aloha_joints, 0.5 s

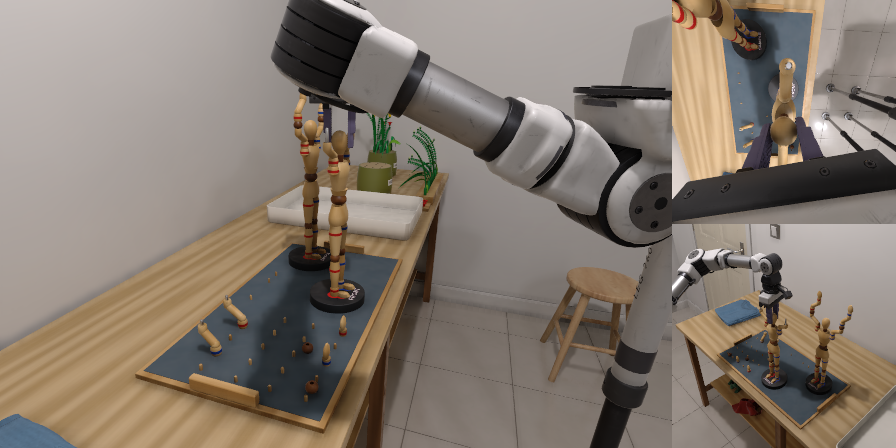R joints -23 113 77 97 65 97 -5, 655 -251 365, -1 -3 -100, -96 -27 1, 32. Torso joints 672. Base. Camera 395 523 486, 30 -89 -34, -94 -33 1
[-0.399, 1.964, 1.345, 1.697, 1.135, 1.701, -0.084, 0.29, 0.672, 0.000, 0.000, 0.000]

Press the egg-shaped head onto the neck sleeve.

[-0.396, 1.962, 1.351, 1.696, 1.138, 1.698, -0.083, 0.00, 0.671, 0.000, 0.000, 0.000]
